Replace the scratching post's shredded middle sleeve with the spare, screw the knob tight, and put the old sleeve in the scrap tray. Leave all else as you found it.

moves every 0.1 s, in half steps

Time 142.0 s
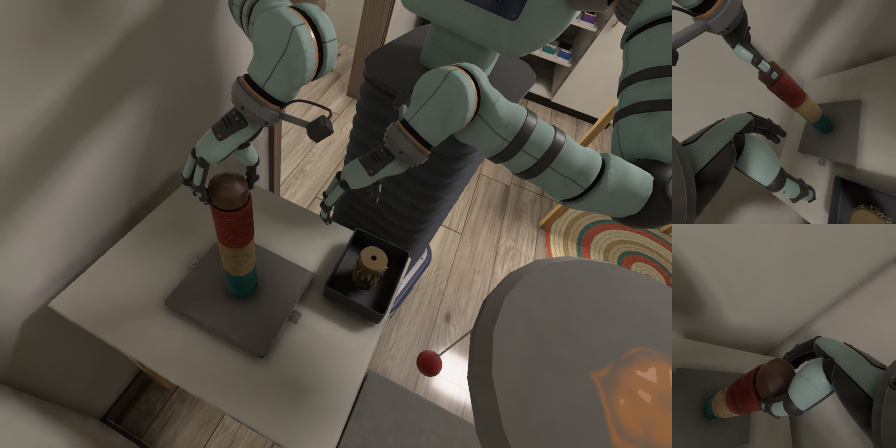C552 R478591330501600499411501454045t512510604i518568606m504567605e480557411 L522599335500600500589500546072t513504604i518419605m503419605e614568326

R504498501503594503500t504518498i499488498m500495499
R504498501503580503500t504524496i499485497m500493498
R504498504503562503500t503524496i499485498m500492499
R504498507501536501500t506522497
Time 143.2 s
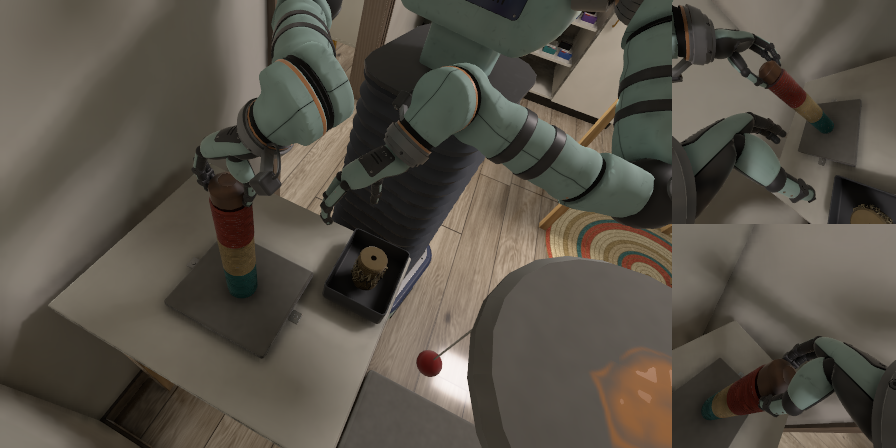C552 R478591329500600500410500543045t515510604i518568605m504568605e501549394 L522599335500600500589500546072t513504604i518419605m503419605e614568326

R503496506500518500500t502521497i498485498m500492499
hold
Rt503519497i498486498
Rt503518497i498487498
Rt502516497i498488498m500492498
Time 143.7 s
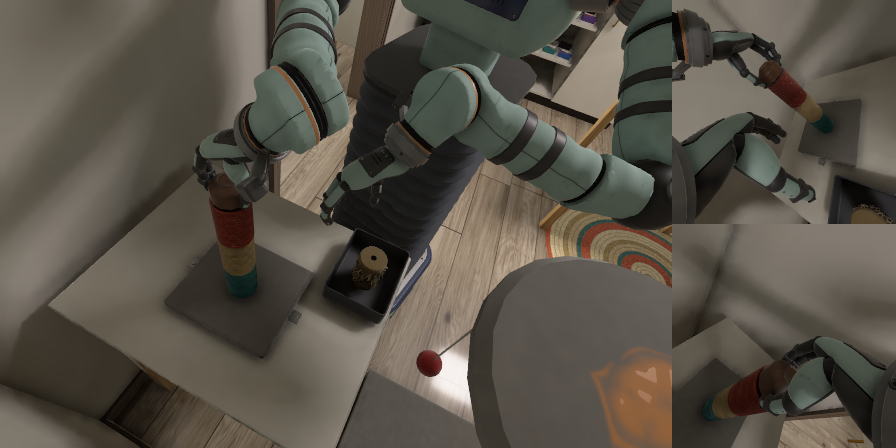C552 R478591329500600500413500549045t515511605i518568605m504569606e504545393 L522599335500600500589500546072t513504604i518419605m503419605e614568326

Rt502515498m500493499
hold
Rt501511499i499492499m500495499e508502497
Rt500503500i500498500m500499500
R506496508500500500500t500499500i500501500m500501500
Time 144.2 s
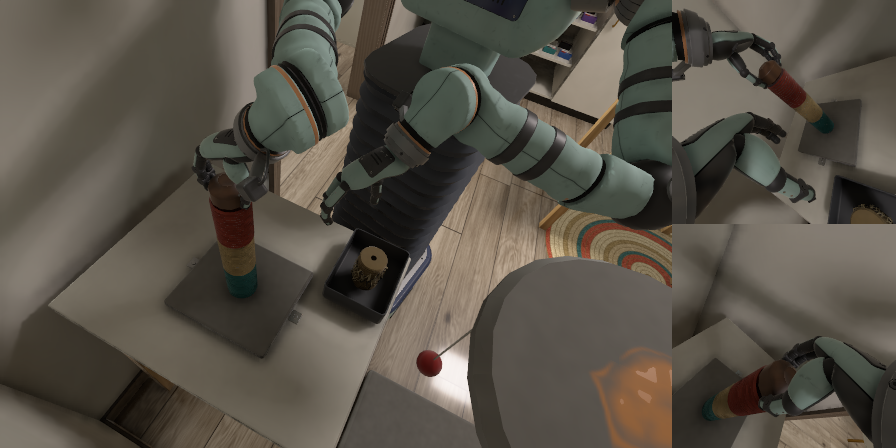C552 R478591329500600500413500549047t514510605i519569605m504569606e504546393 L522599335500600500589500546072t513504604i518419605m503419605e614568326

R504496507500498500500t500499500i500501500m500501500
R504494507500494500500t500498500i499501500m500502500
R503486506500492500500t500497500i500502500m500502500
R500474506500488500500t500494500i500505500m500506500
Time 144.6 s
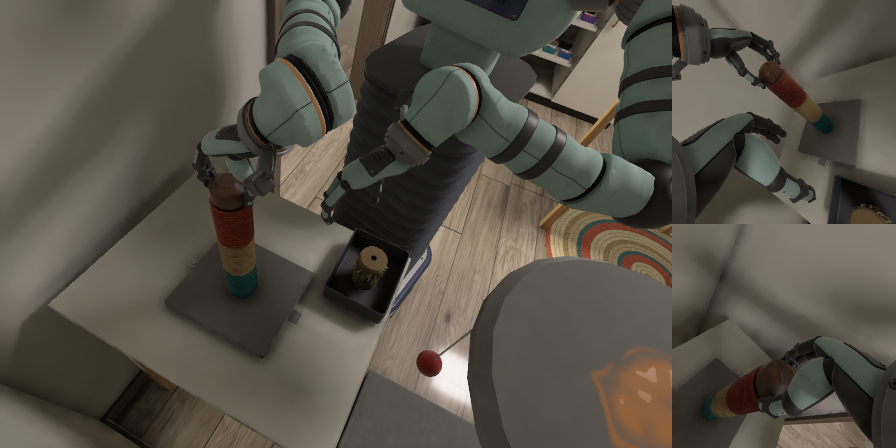C552 R478589329500600500411500545052t514508605i518572605m504572606e504548393 L522599335500600500589500546072t513504604i518419605m503419605e614568326

R499460510500480500500t499489500i500512500m500510500
R503448514500472503500i499511500e500544517
R499452527502470507500i499506500e533564518
R495462540503474508500t499497500e539566521
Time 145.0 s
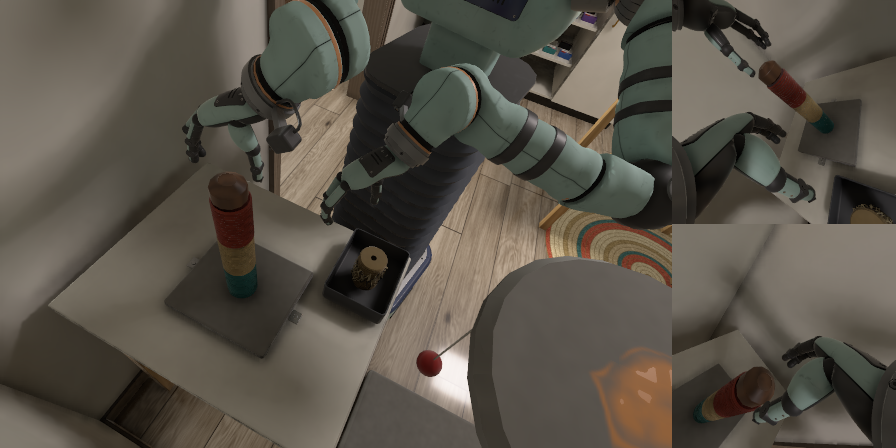C552 R478581331498600500404498528071t514498605i518583605m504581606e505558397 L522599335500600500589500546072t513504604i518419605m503419605e614568326

R492466548504476513500i500499500e526560528
R491468555504472515500e512560537
R491468561503470517500e501556542
R491468561503470517500e488548544
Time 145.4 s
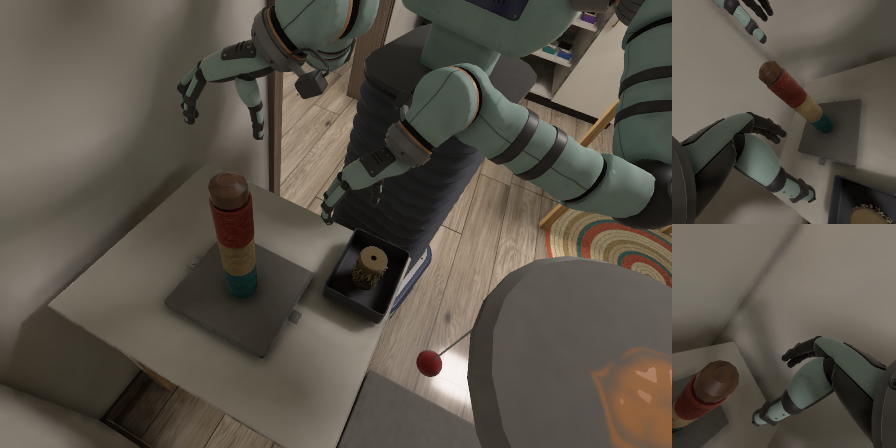C552 R476574343488599499401488508072t513497605i518582605m504581606e509572405 L522599335500600500589500546072t513504604i518419605m503419605e614568326

R494472552503474514500e482536536
R495480537502482510500e483522526
R496488521503490506500
hold
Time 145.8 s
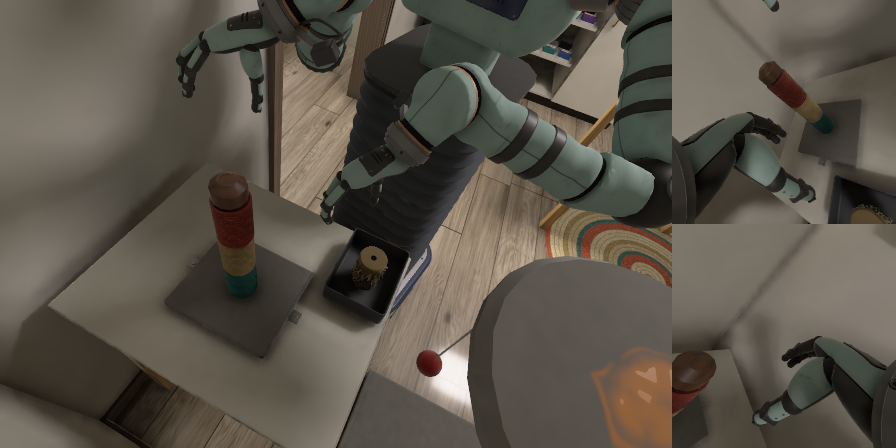C552 R475569351480598498402480493072t513497605i518582605m504581606e506577411 L522599335500600500589500546072t513504604i518419605m503419605e614568326

hold
hold
hold
hold
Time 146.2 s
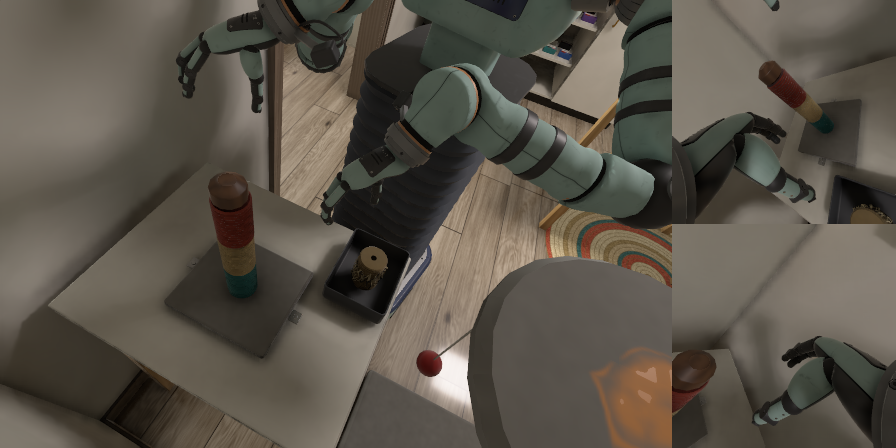C552 R475569351480598499402480493072t513497605i518582605m504581606e506577411 L522599335500600500589500546072t513504604i518419605m503419605e614568326

hold
hold
hold
hold
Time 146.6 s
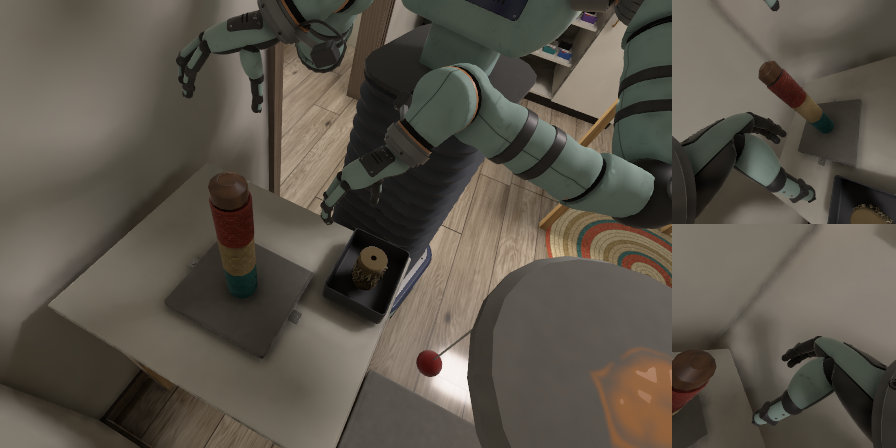C552 R475569351480598499402480493072t513497605i518582605m504581606e506577411 L522599335500600500589500546072t513504604i518419605m503419605e614568326

hold
hold
hold
hold
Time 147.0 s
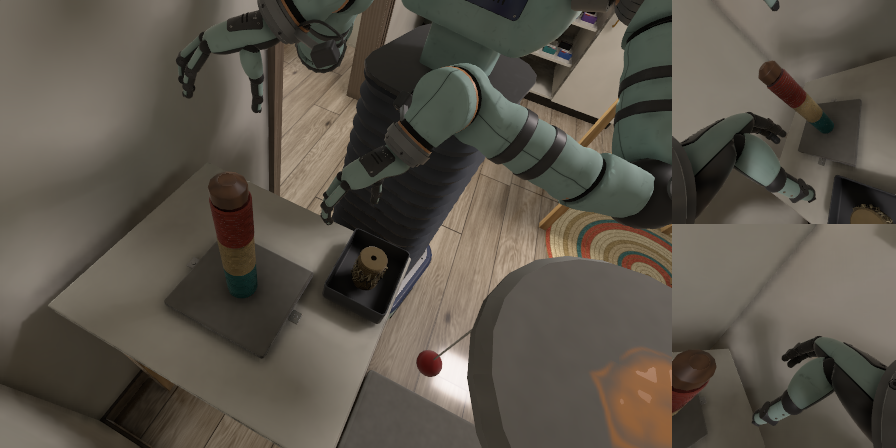C552 R475569351480598499402480493072t513497605i518582605m504581606e506577411 L522599335500600500589500546072t513504604i518419605m503419605e614568326

done
